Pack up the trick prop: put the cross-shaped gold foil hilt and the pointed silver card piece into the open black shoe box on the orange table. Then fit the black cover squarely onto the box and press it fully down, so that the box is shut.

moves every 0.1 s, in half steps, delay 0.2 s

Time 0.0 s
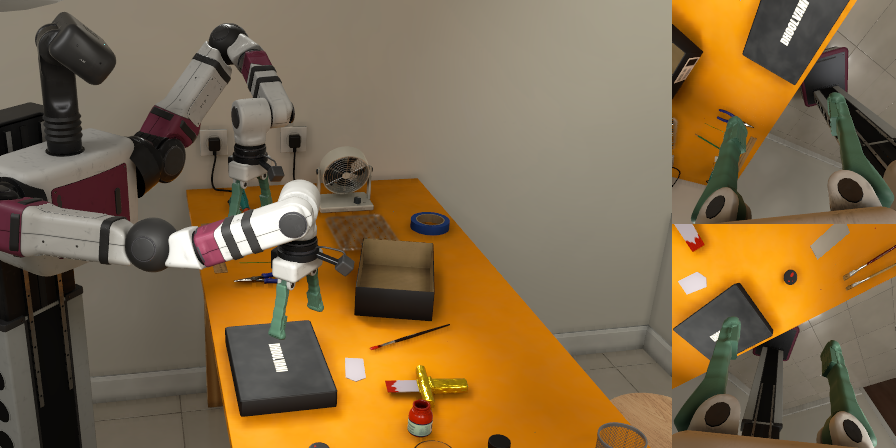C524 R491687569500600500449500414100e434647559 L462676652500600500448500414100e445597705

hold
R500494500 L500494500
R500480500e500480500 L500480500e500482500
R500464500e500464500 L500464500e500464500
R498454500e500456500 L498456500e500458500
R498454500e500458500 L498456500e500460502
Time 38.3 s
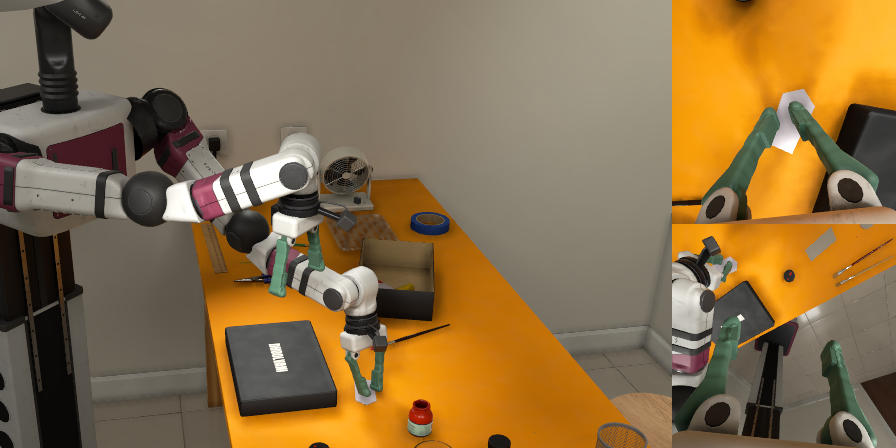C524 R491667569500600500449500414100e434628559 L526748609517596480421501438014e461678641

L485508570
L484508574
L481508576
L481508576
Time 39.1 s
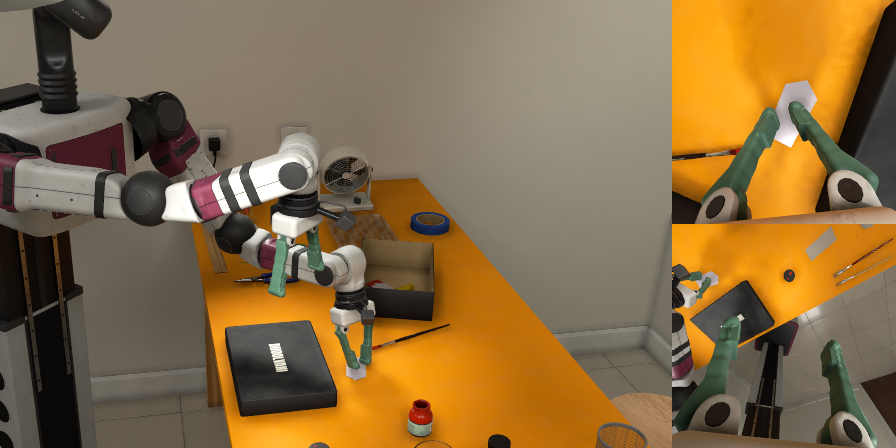C524 R491667569500600500449500414100e434628559 L520748636517596479422500438014e451689666

L478508573
L477508575
L477508575
L476508572
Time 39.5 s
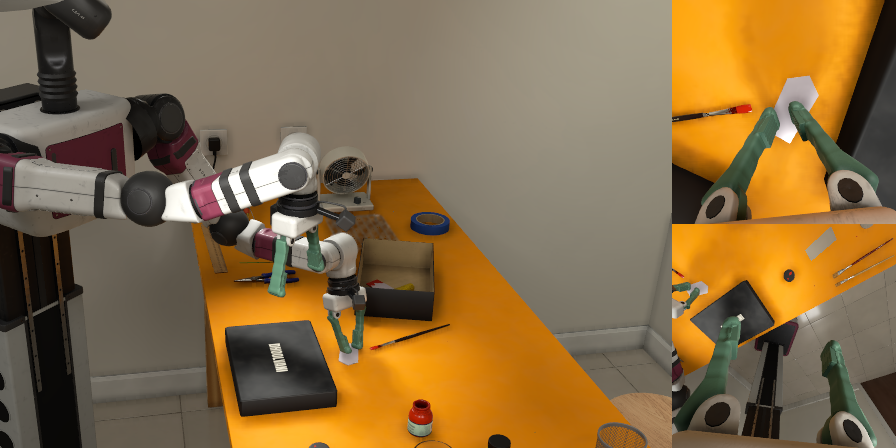C524 R491667569500600500449500414100e434628559 L516748651517596479421501438014e446690680

L472508571
L468508570501504502500
L463508567501510502500
L458508562504522501500
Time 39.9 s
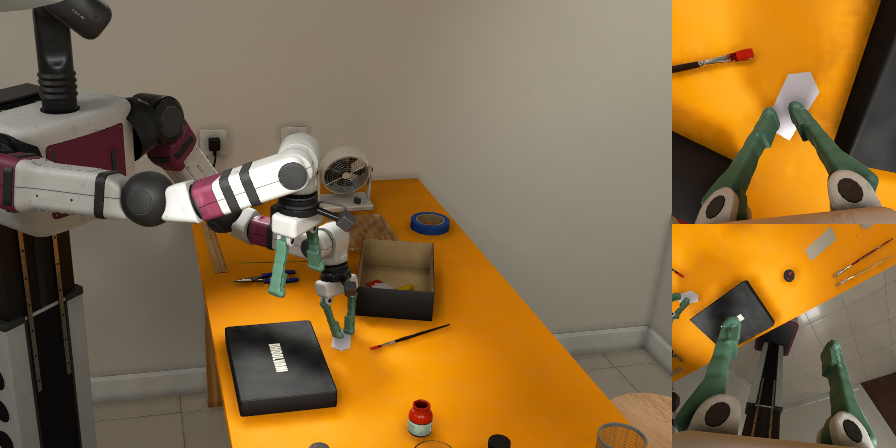C524 R491667569500600500449500414100e434628559 L511748666517596479421500438014e441687694

L451508556505532503500
L450508543507536504500
L455508532507538504500
L463508524505532503500
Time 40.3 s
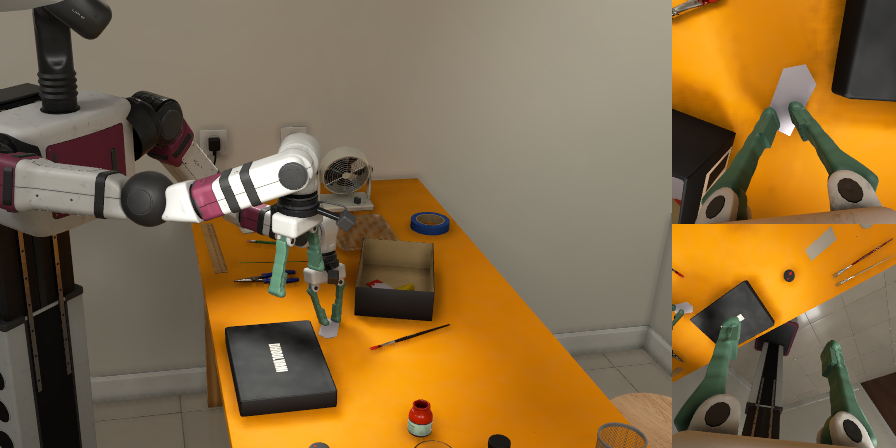C524 R491667569500600500449500414100e434628559 L502748678512597478411501454014e435683704

L471508518503524503500
L481508510
L490508506501504502500
hold
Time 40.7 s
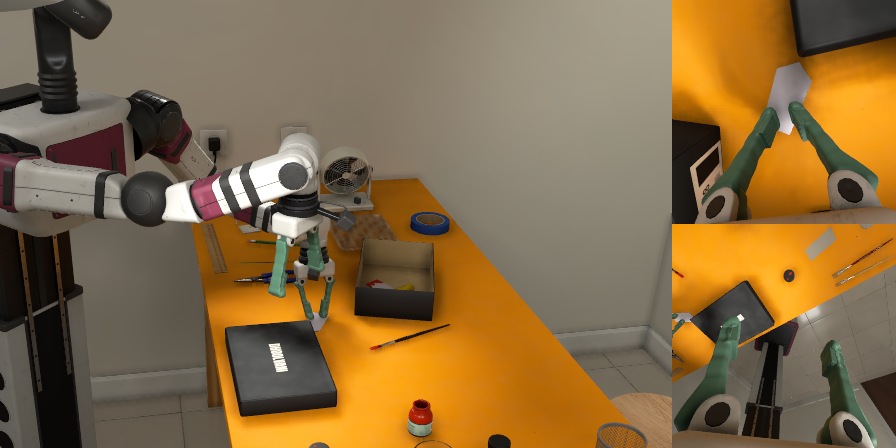C524 R491667569500600500449500414100e434628559 L495748682507598479404501473014e432681708

hold
L484506506501510502500
L472508512504522501500
L463508516506532501500
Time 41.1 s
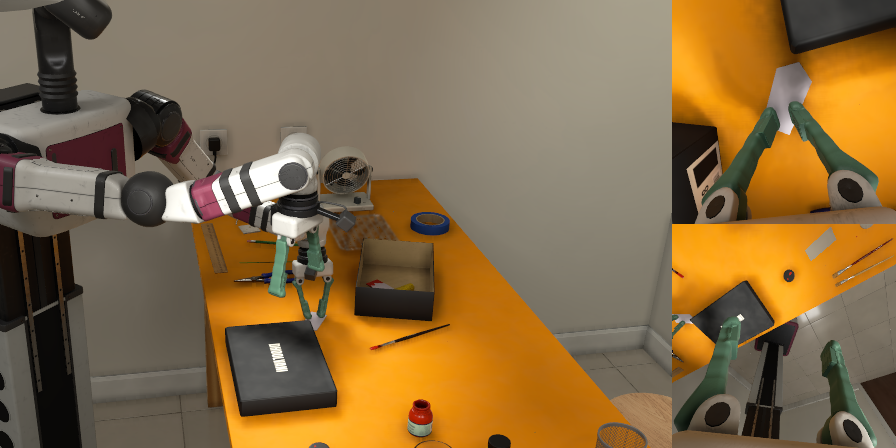C524 R491667569500600500449500414100e434628559 L495748682506598480403501475014e432681708

L456508520505538503500
L454508520506540501500
L454508518506540501500
L454508518506540501500
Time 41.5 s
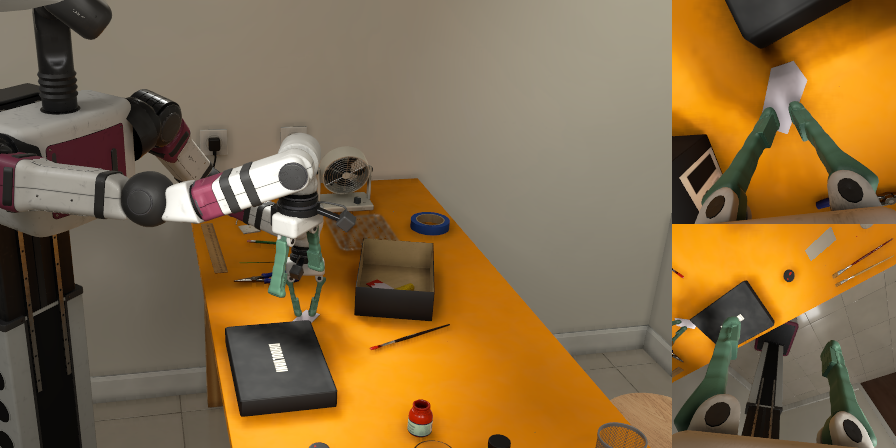C524 R491667569500600500449500414100e434628559 L487748685502598483400502500015e427680711

L453508517506540501500
L454508518506540501500
L454508518506540501500
L453508515506540501500
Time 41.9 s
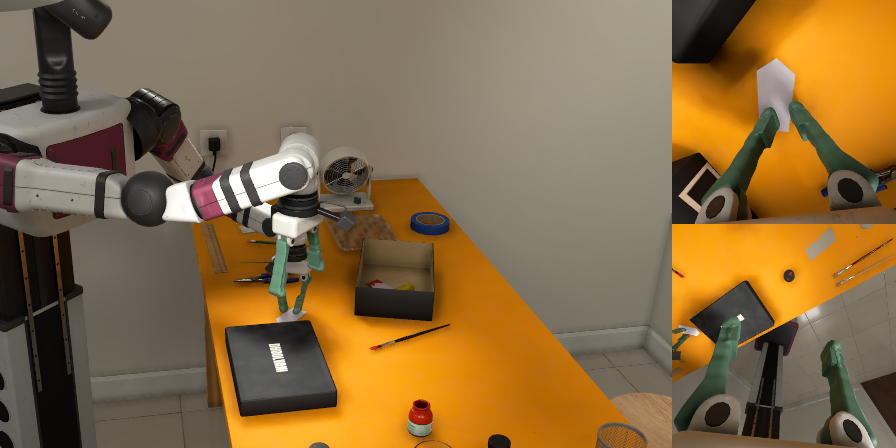C524 R491667569500600500449500414100e434628559 L478748689498599488406502533015e421679714

L453508515506540501500
L453508515506540501500
L452508513506540499500
L450508510504540499500
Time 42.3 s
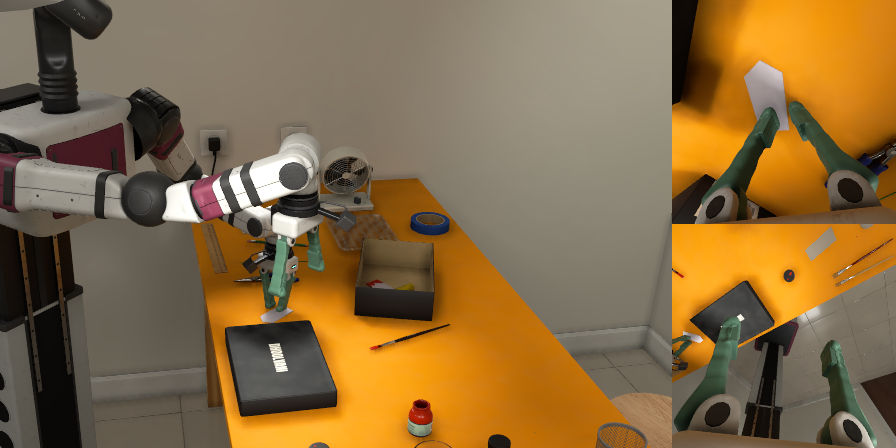C524 R491667569500600500449500414100e434628559 L470748691497600493418502557015e413678715

L450508510504542499500
L444508509504542499500
L438508507504540499500
L433508506504532501500
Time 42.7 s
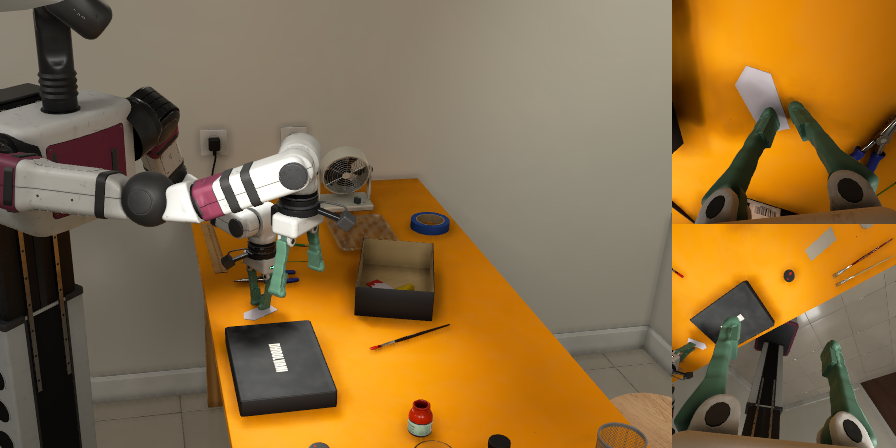C524 R491667569500600500449500414100e434628559 L460748693500600497439502579014e402678715

L431508506504524501500
L439510505504514501500
L452510504501508502500
L470510505
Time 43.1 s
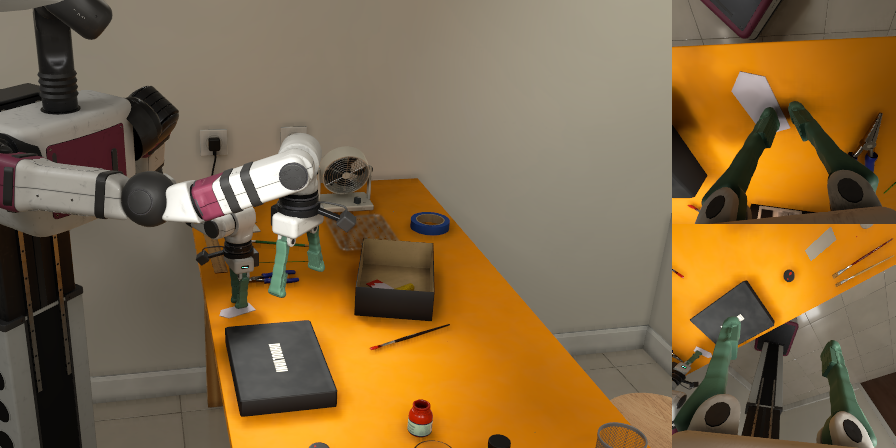C524 R491667569500600500449500414100e434628559 L447748694502600499458501591014e388677712

L486508505
hold
hold
L489508503501508502500
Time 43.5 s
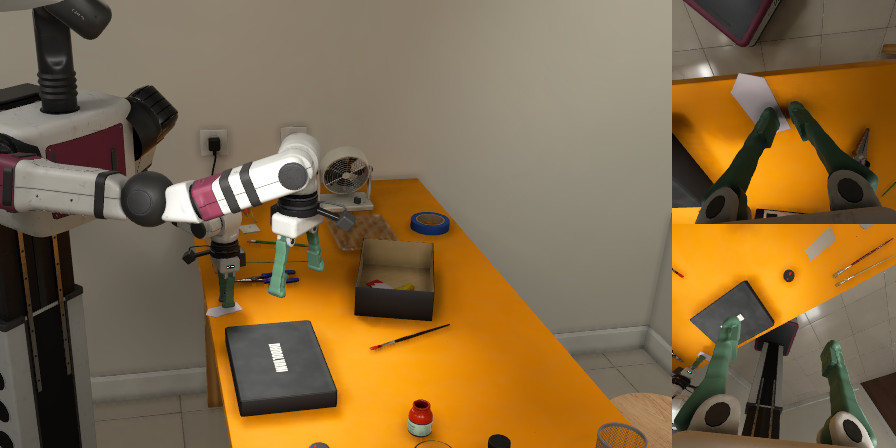C524 R491667569500600500449500414100e434628559 L443748694502600499460502592014e385676712

L485508502501516502500
L483508504501522502500
L481508503501524502500
L481508503501524502500
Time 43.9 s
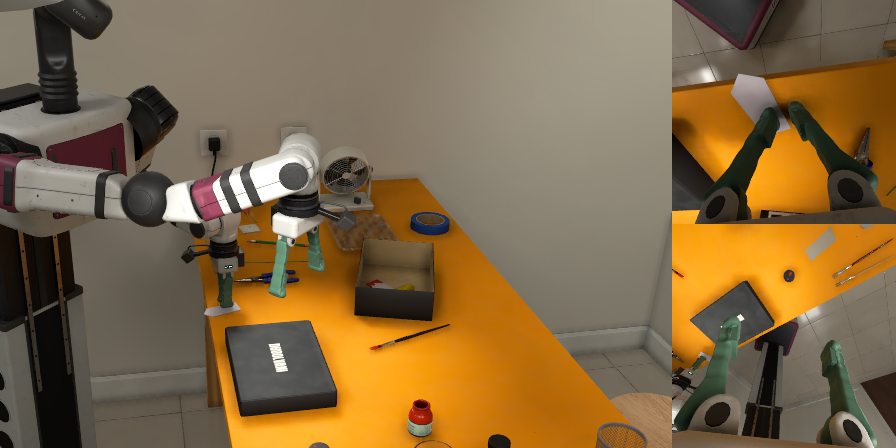C524 R491667569500600500449500414100e434628559 L441748694502600499467502595014e384676711

L481508502501524502500
L483508502501524502500
L483504502501522502503
L484490500
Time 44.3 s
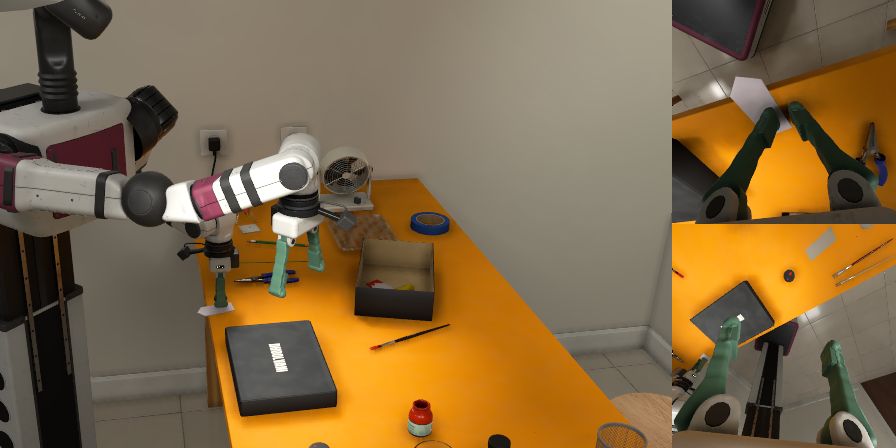C524 R491667569500600500449500414100e434628559 L439748694501600499485501599014e381675710

L488478497502500500512
L486482488502490500500
L482492481500486500512
L481496479500484500500
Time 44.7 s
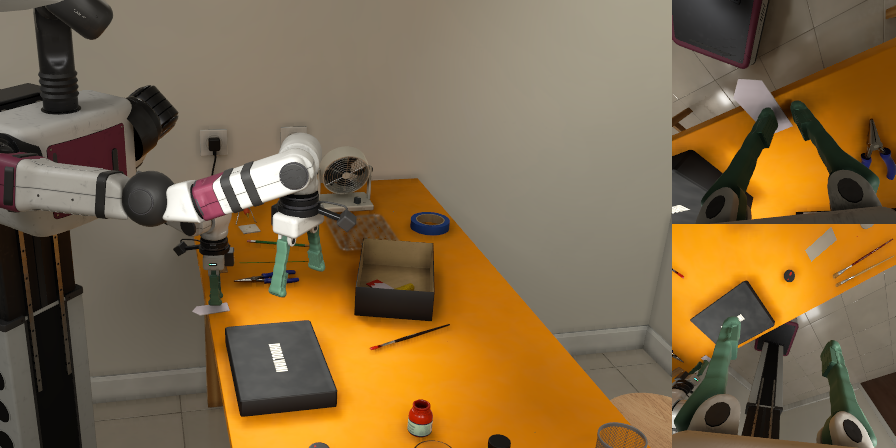C524 R491667569500600500449500414100e434628559 L436746694501600500490500600026e377675708

L481498479500484500514
L479500478500482500500
L479500478500482502513
L480502481500484502500
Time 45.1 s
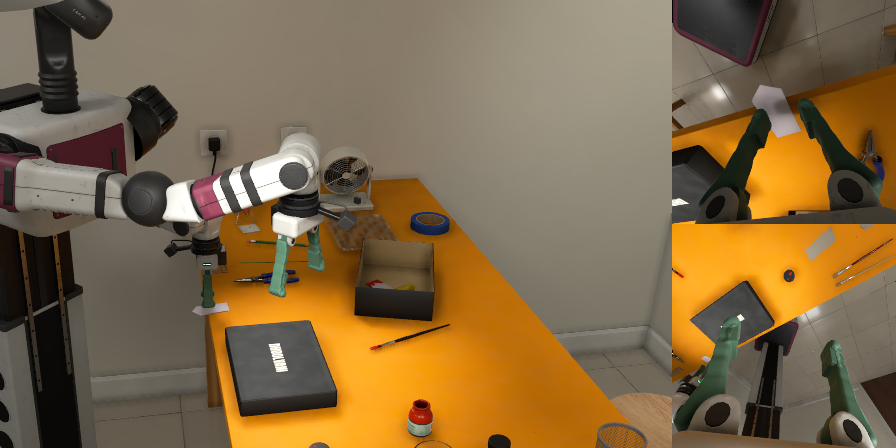C524 R491667569500600500449500414100e434628559 L431745689501600500478500598043e371677699

L483508484500486500504
L490518489
L495528495500498500500
L498530500
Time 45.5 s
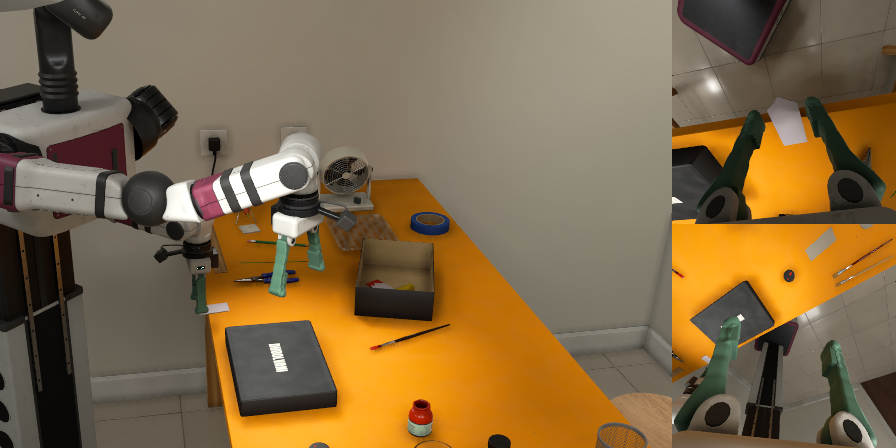C524 R491667569500600500449500414100e434628559 L427746685501600500467500594053e367679691

L500526500
L502514500
hold
hold
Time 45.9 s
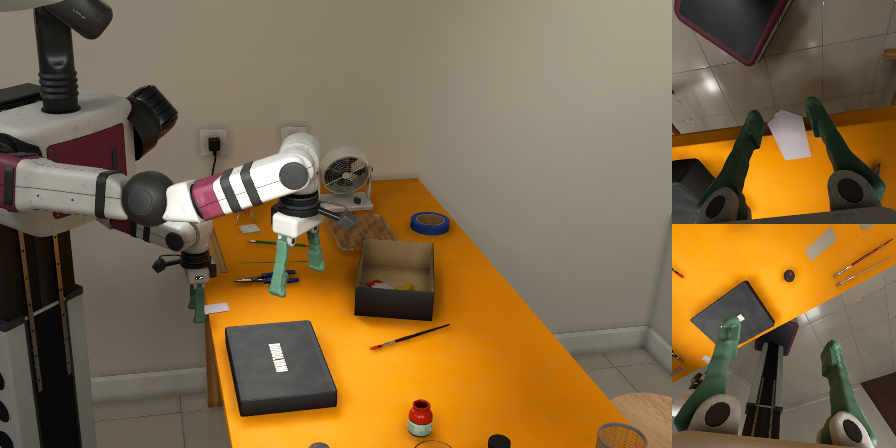C524 R491667569500600500449500414100e434628559 L427752685500600500466500594053e368680690

hold
L498500500500500500479
hold
L500500500
hold
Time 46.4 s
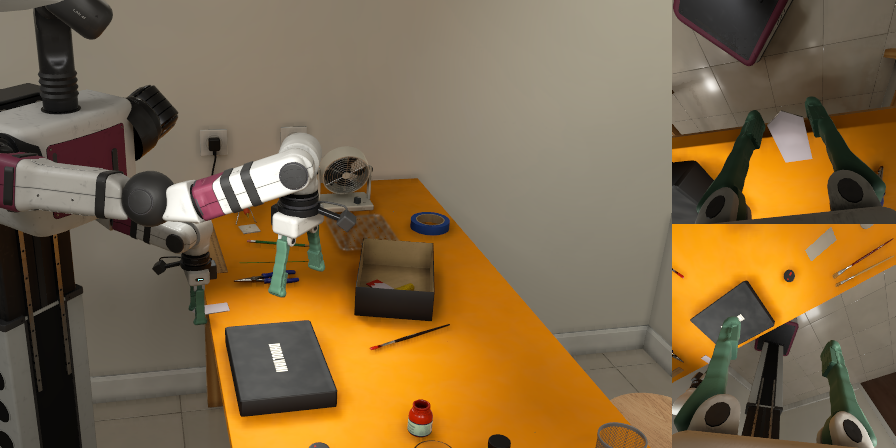C524 R491667569500600500449500414100e434628559 L427752685501600500467500594051e368680690

hold
hold
hold
hold
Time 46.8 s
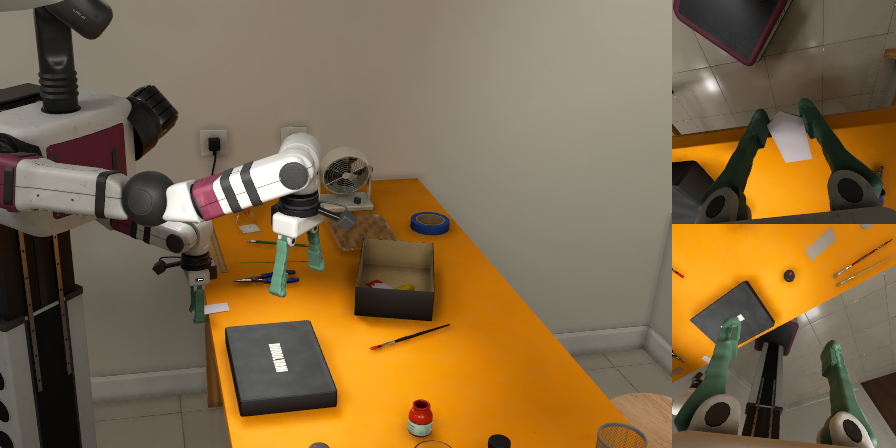C524 R491667569500600500449500414100e434628559 L427752685501600500466500594036e368680690

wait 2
L502492500
L508476502
L510466502
L510468502
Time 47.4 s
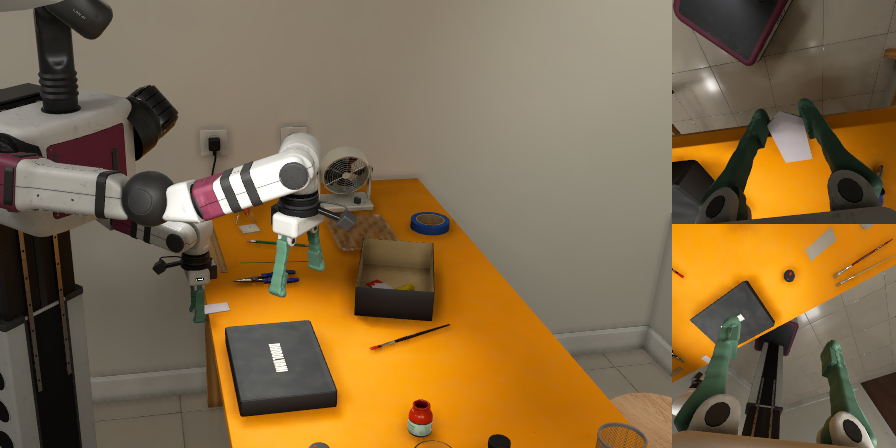C524 R491667569500600500449500414100e434628559 L428751685501600500466500594036e368680691

L508478502
L504490501
hold
hold
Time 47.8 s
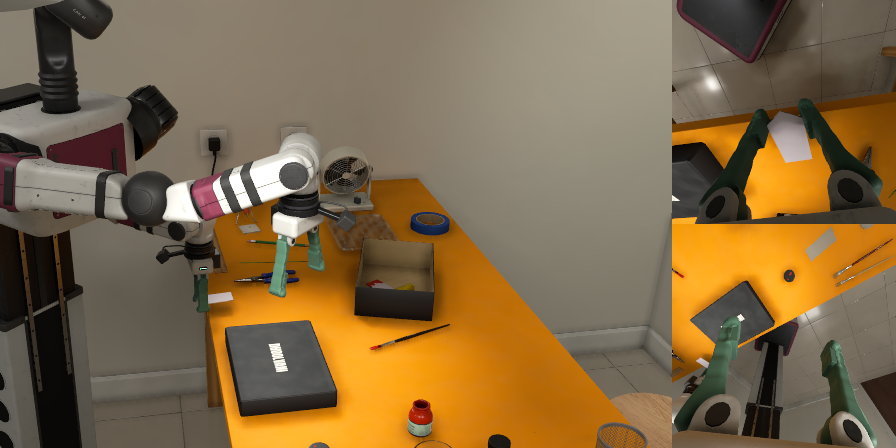C524 R491667569500600500449500414100e434628559 L429745685501600500467500594036e369679694

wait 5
L514490501499488498500
L528480503499478496500
L544478505498468491500
L554482505497458489500
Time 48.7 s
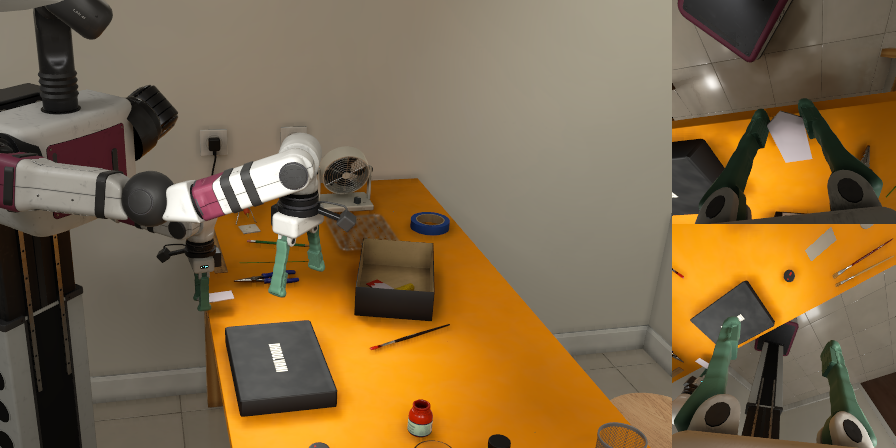C524 R491667569500600500449500414100e434628559 L432743685502600499461501592036e372679697

L562486507495454488500
L564490508493452488500
L566494508491450487500
L568494509491450487500
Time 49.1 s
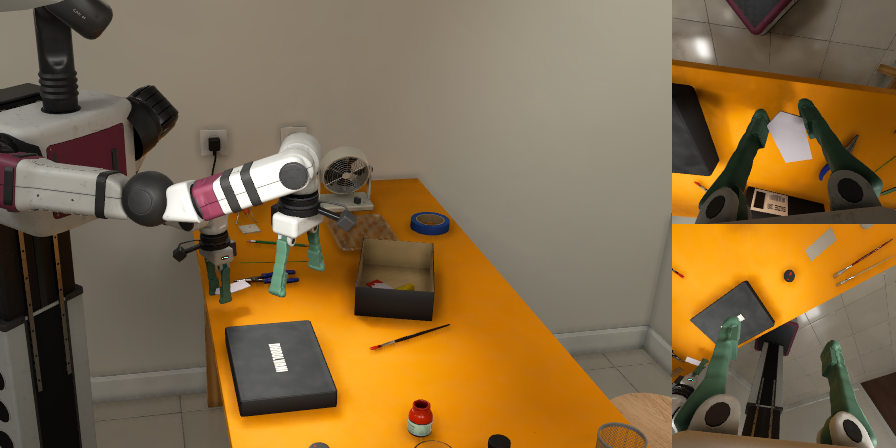C524 R491667569500600500449500414100e434628559 L444739687510599498434508575036e382678708

L569492511490450489500
L571492511488448489500
L576490510487448486500
L576488510485448486500
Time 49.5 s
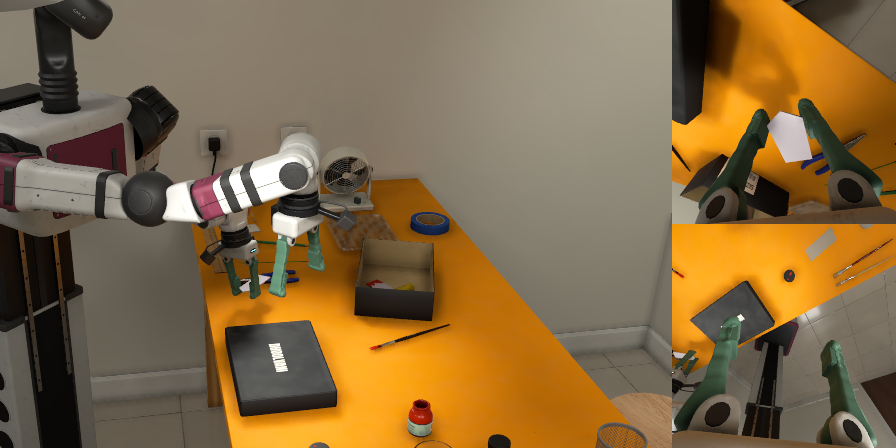C524 R491667569500600500449500414100e434628559 L459738689519598496412519544036e394675716

L577486513483446487500
L581484514481444487500
L584480517481444487500
L586478517479444486500
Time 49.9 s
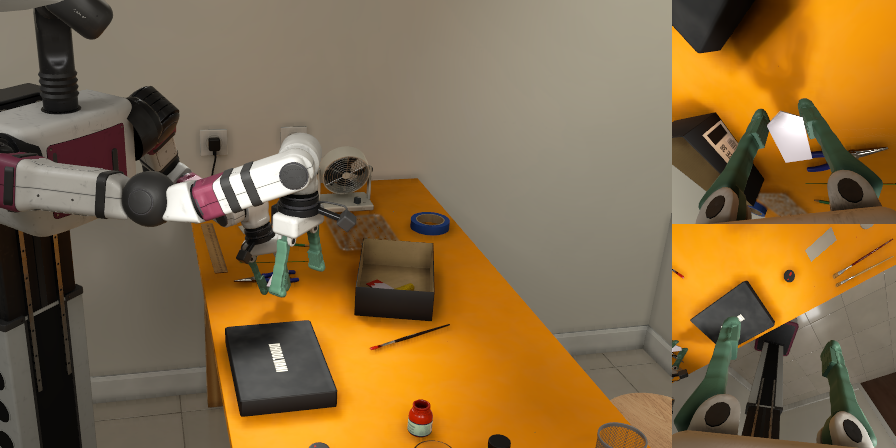C524 R491667569500600500449500414100e434628559 L479735692532595494405532497036e407671722

L586474517475446486500
L586470517473446483500
L586468517473446485500
L584466517471446485500
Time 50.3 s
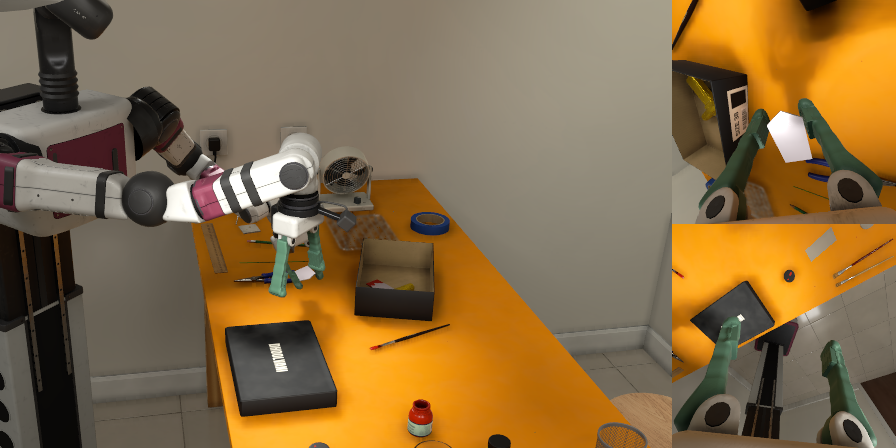C524 R491667569500600500449500414100e434628559 L496730695542590492417536458036e419667724

L584462519469448484500
L584460519467450484500
L584458519465450485500
L580458520463452485500
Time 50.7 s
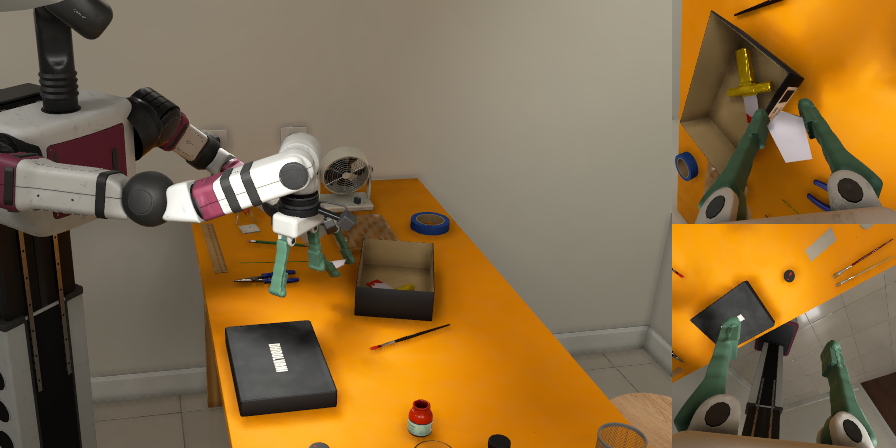C524 R491667569500600500449500414100e434628559 L515722699555583492445529422036e429663724

L572464518465456485500
L562474515468462486500
L547486512476474488500
L529494507485484492500
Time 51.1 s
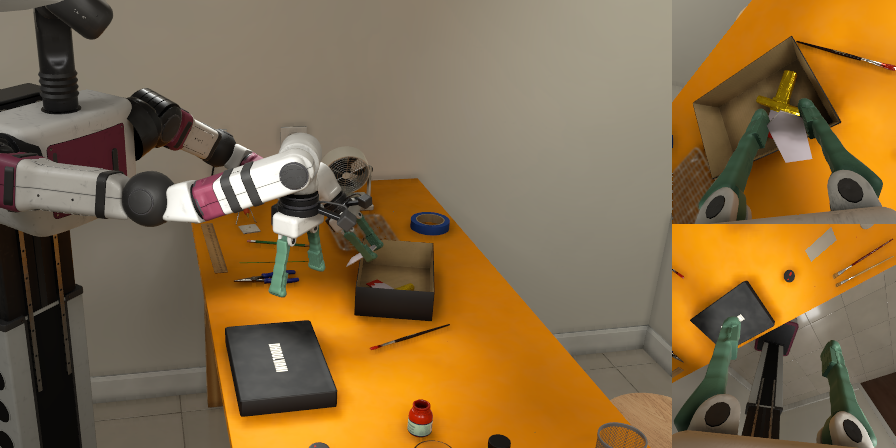C524 R491667569500600500449500414100e434628559 L533714703567574491478508403036e437663722

L512498503493492496500
L502500500
hold
L498500500
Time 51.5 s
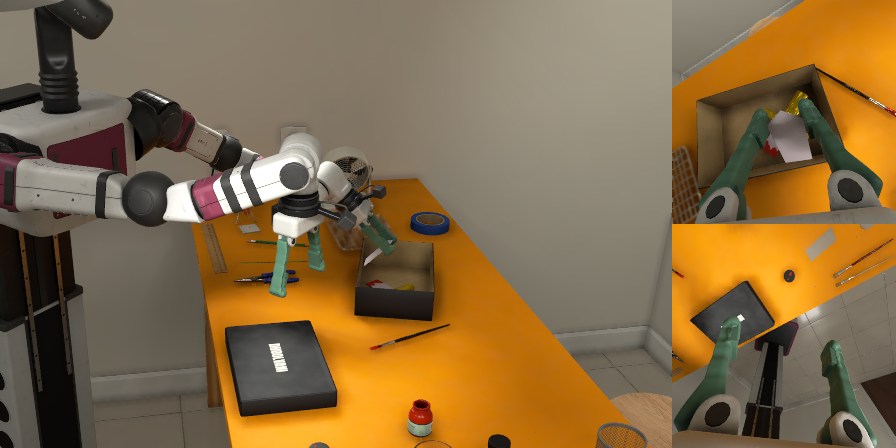C524 R491667569500600500449500414100e434628559 L538713705571570491489499401036e439664720

hold
hold
L499518498500498500500
L499540498
L500560498
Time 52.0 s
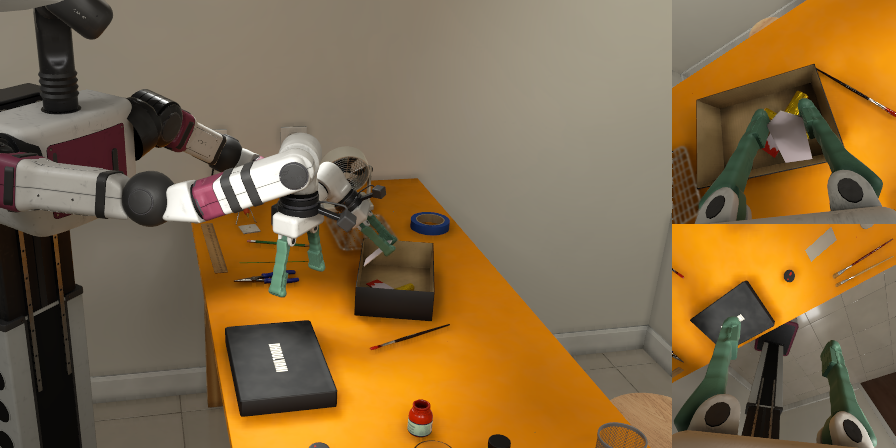C524 R491667569500600500449500414100e434628559 L538714704571570491489499401036e438666719

L500572500
L498570500
L499560498
L499544498
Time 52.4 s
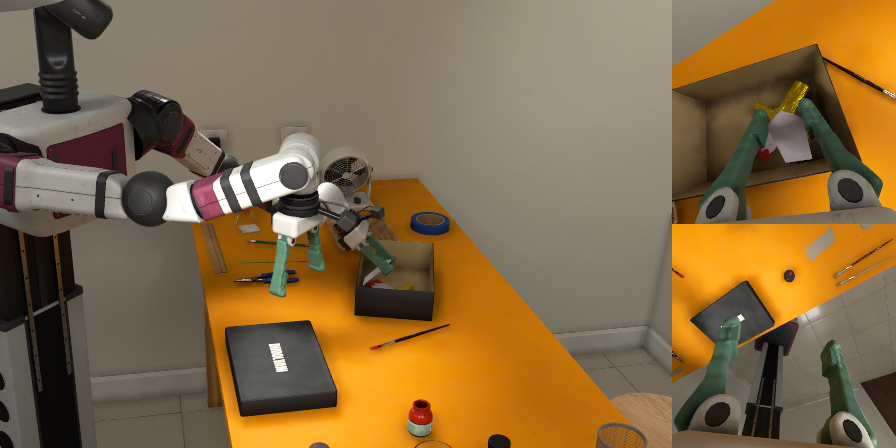C524 R491667569500600500449500414100e434628559 L538729704571570491490499401036e439676711

L498530500
L498522500
L498518500
hold
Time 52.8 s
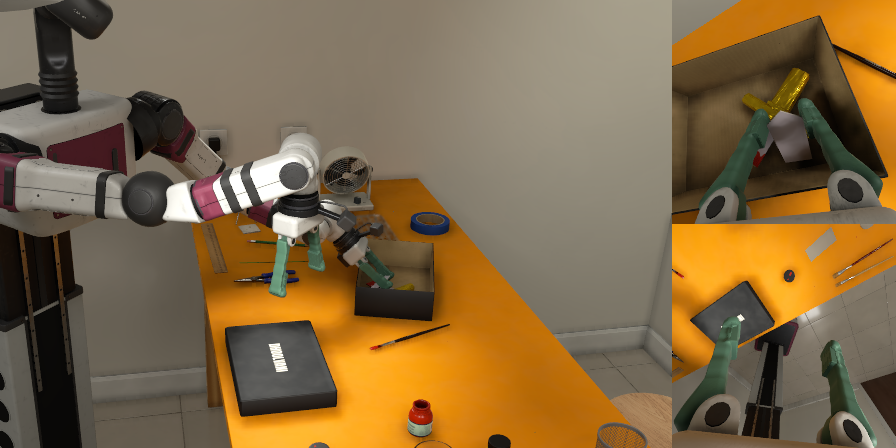C524 R491667569500600500449500414100e434628559 L538737704571570492490499401036e440679706

L500504502
hold
hold
L498502501502500500512
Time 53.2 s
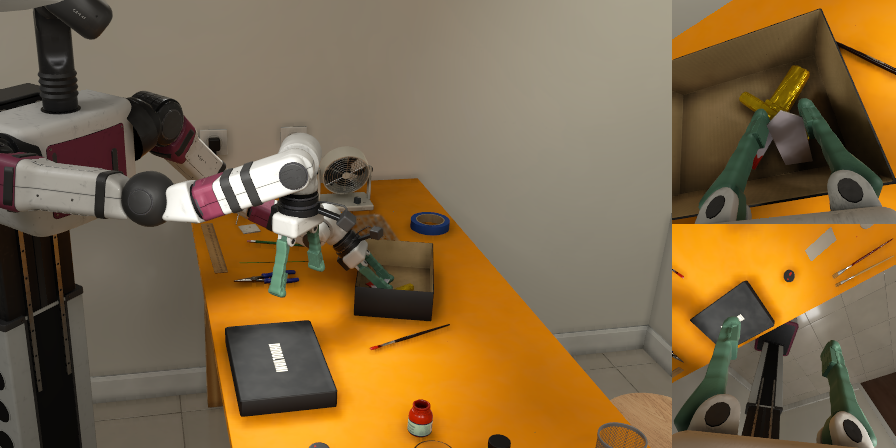C524 R491667569500600500449500414100e434628559 L538738704571570492490498401036e440680705

hold
hold
hold
hold
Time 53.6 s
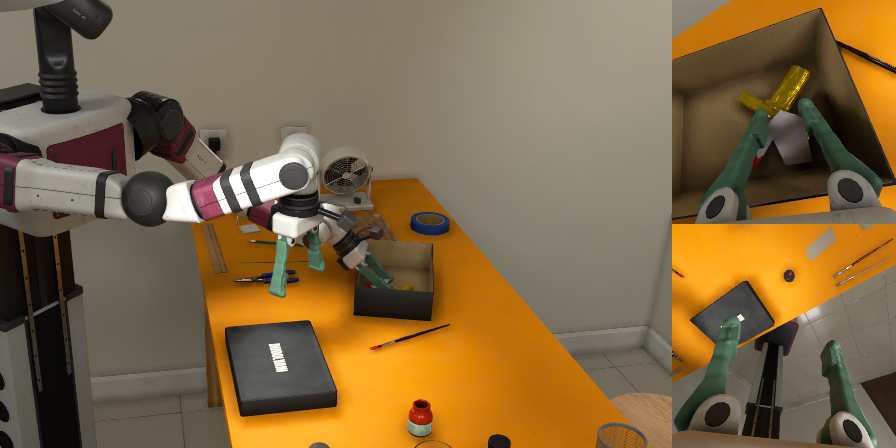C524 R491667569500600500449500414100e434628559 L538738704571570492490499401039e440680705

hold
L500496500
L500482500
L500466500
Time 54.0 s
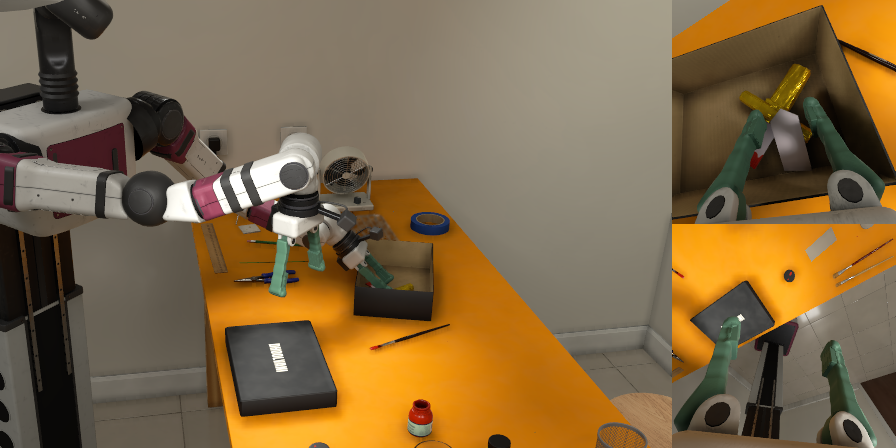C524 R491667569500600500449500414100e434628559 L538738704571570492490499401048e440680705

L500446500
L500430500
L502420500
L500420498
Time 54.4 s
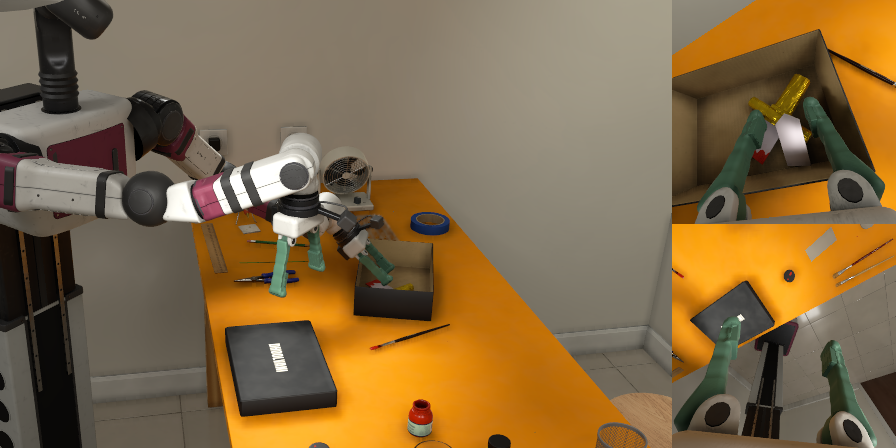C524 R491667569500600500449500414100e434628559 L538727704571570492490499401048e438675712

L500438498
L500460498
L500480500
hold
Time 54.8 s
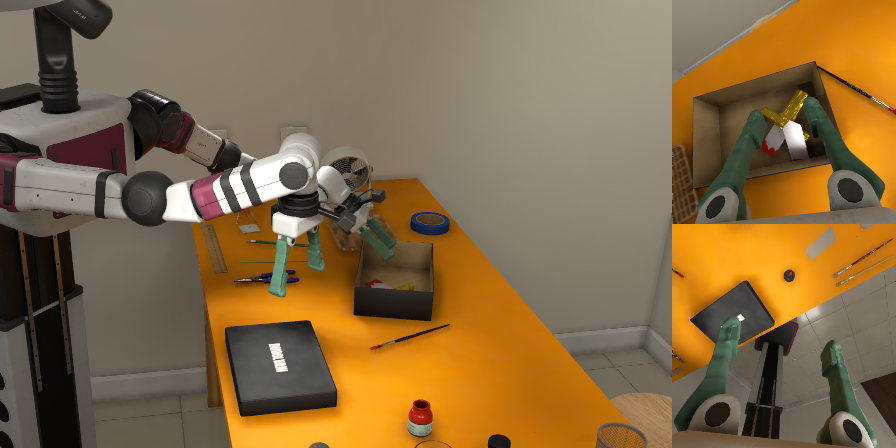C524 R491667569500600500449500414100e434628559 L538713704571570492490499401048e439665720

hold
hold
L485502484500508502505
L467506467501518502516
L445514447505528505500
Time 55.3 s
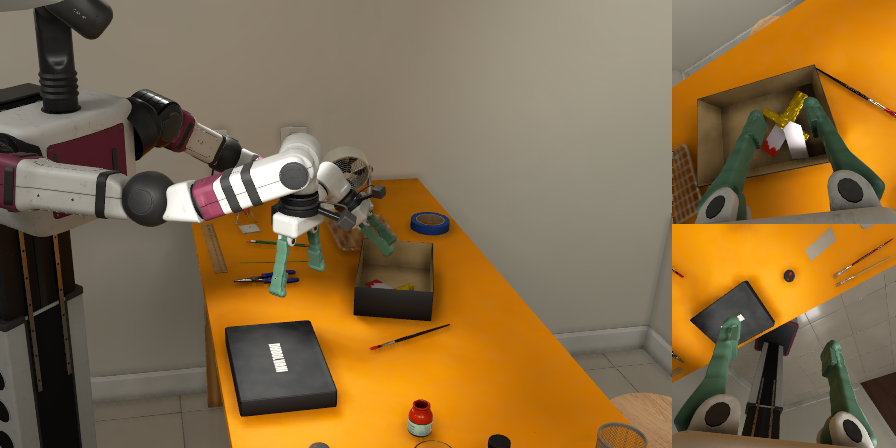C524 R491667569500600500449500414100e434628559 L537712704571570491489499401048e438664721

L429520431506538508526
L419524420506544508500
L413526417506546508523
L412526414508548510500
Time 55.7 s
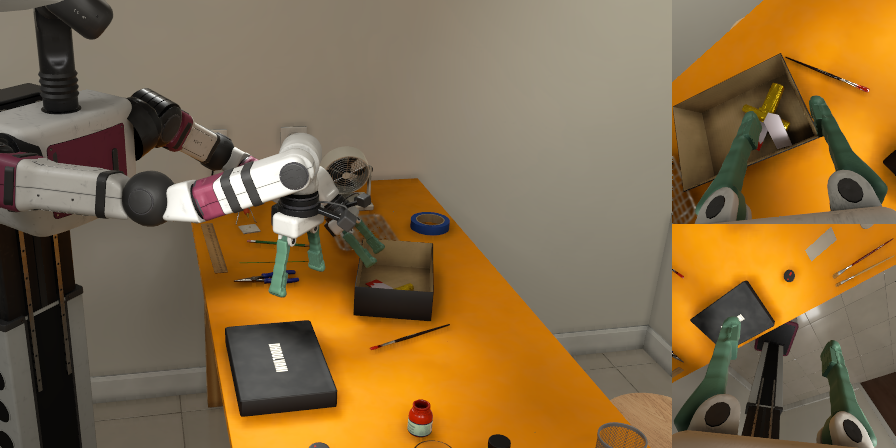C524 R491667569500600500449500414100e434628559 L524716691564574478466502406071e430665723

L412526414508548510512
L410528414506548510500
L410528414506548510500
L410528414507548512500
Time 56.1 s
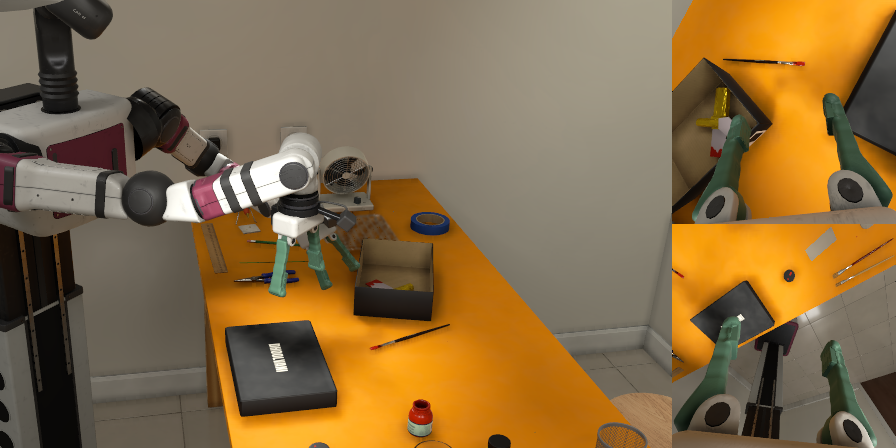C524 R491667569500600500449500414100e434628559 L505722673549579463436504424096e422672720

L412526414507548512500
L417524420506546510500
L425522428506542508500
L443516447504530507500
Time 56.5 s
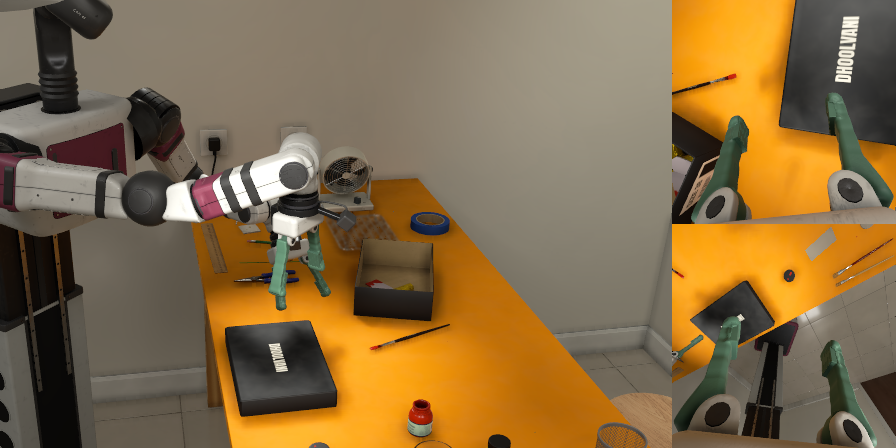C524 R491667569500600500449500414100e434628559 L486728654529584454413503451096e414685707

L463510466502520507500
L482506483501512504500
hold
hold
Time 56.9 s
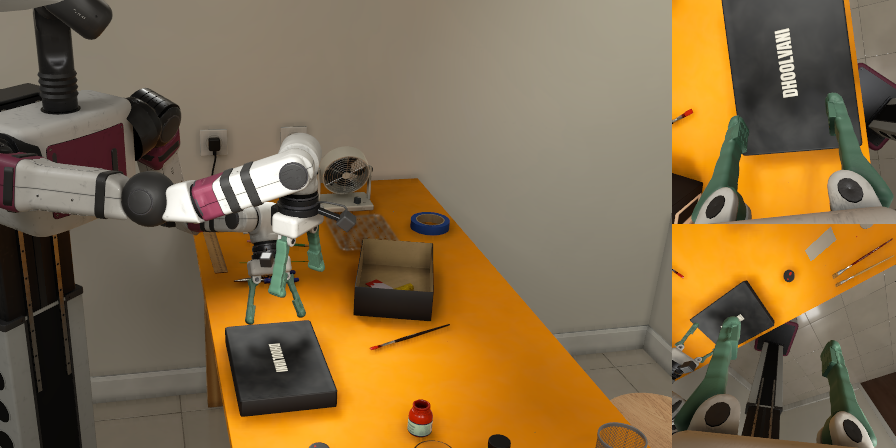C524 R491667569500600500449500414100e434628559 L475731644515586452405500470096e411692697

hold
L498516500
L499532498
L498536500502498500500
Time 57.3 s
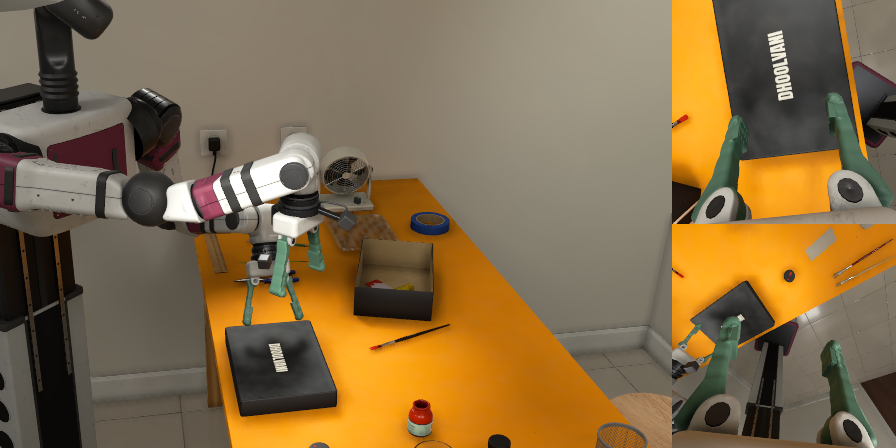C524 R491667569500600500449500414100e434628559 L475731644515586452405500470096e411692696

L500530500
L500522500
L499514504
L494508517504506499500
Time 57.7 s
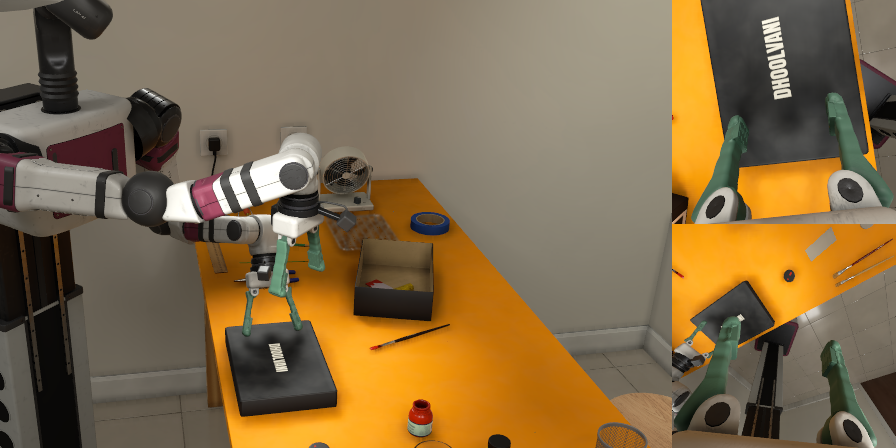C524 R491667569500600500449500414100e434628559 L474739644515587453405499469096e409694693

L487508534510512502500
L482506549513516505500
L480506557516520504500
L479506559516522504500
